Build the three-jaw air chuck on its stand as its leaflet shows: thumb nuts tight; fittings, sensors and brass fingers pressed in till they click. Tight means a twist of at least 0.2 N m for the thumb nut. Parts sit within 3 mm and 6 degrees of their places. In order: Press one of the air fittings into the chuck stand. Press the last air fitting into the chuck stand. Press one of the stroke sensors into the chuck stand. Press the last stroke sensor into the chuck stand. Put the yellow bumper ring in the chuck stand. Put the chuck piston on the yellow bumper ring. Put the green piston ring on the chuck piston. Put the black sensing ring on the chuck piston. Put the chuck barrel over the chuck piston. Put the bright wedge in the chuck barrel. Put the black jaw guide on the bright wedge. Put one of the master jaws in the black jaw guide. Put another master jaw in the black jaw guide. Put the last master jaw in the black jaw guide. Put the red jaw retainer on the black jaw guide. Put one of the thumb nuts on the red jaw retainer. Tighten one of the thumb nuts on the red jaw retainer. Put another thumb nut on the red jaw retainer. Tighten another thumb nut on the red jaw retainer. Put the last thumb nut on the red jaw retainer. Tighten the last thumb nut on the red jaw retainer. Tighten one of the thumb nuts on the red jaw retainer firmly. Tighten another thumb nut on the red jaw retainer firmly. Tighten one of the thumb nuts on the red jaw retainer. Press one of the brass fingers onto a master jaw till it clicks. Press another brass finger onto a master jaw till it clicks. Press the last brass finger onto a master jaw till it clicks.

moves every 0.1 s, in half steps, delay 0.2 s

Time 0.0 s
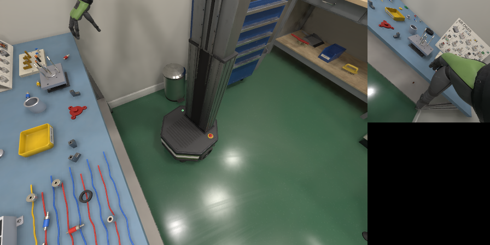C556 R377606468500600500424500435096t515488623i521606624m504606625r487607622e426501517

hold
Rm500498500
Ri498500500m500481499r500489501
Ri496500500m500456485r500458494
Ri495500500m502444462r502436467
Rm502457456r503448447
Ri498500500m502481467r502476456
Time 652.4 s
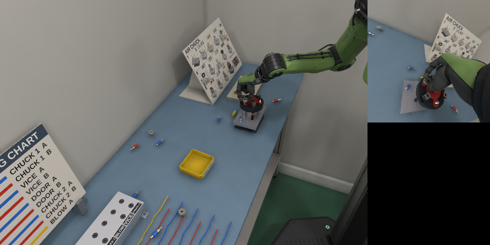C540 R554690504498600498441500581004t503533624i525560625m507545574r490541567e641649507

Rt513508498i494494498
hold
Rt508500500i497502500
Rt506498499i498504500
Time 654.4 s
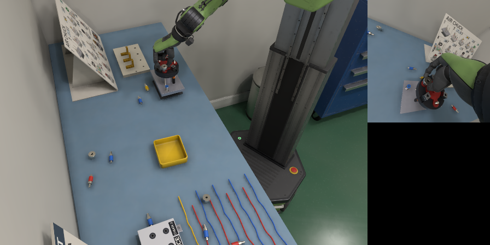C549 R477693491500600497400500509004t503533624i525560625m507545574r490541567e532653558

Rt513508498
Rt512510498i497493498
Rt508499500i497503500
Rt507496500i498506500
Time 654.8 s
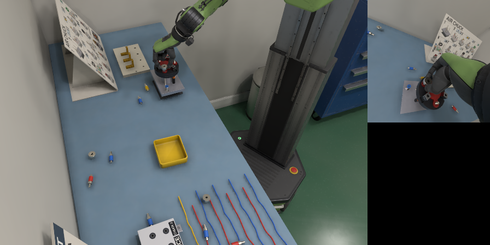C549 R477693491500600497400500509010t510529624i517563625m507545574r490541567e532653558

R500500500t505496500i498506500
Rt496497500i504504500
Rt488501500i511499500
Rt483506500i515495500
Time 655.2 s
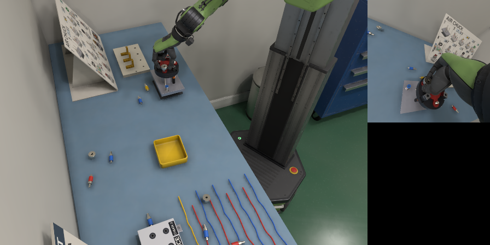C549 R477693491500600497400500509017t515525624i515569625m507545574r490541567e532653558

Rt486508500i513493500
Rt494509500i505492500
Rt503510499i498490499
Rt508511499i494489498
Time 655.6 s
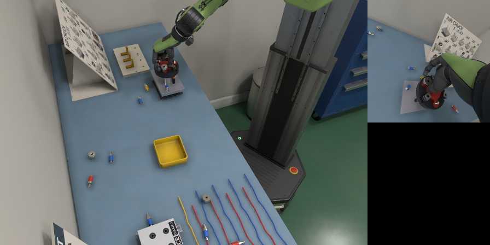C549 R477693491500600497400500509007t498532625i531563625m507545574r490541567e532653558

Rt510507499
Ri496495498
Rt509505499i496496498
Rt510505499i495496498
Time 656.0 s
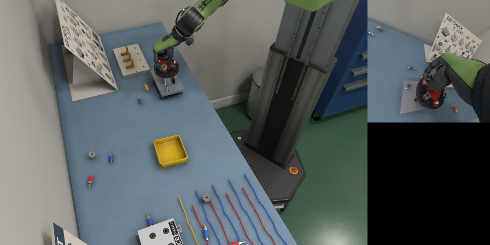C549 R477693491500600497400500509001t502536624i528558625m507545574r490541567e532653558

Rt511505498i494496497
Rt513505498i493496497
Rt514506498i493495498
Rt514507498i494494498
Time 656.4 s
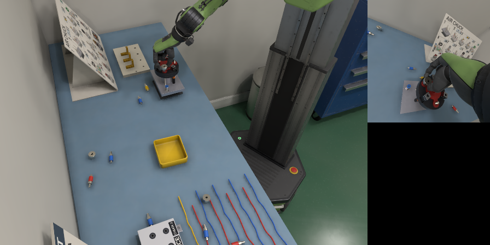C549 R477693491500600497400500509005t503533623i523561625m507545574r490541567e532653558

Rt514508498
Rt511507499
Rt510502500i500498499
Rt509495501i499505500
